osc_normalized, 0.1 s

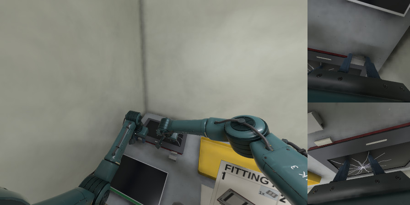R 589 11 23, 43 -9 -90, 22 98 0, 56. L 542 179 27, 18 -4 -98, 21 98 0, 39. Base. Camera 115 16 589, 82 15 -55, 18 -98 0

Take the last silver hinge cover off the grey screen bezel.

[0.000, 0.000, 0.000, 0.000, 0.000, 0.000, -0.02, -0.047, 0.010, 0.038, 0.000, 0.000, 0.000, 0.45, 0.000, 0.000, 0.000]
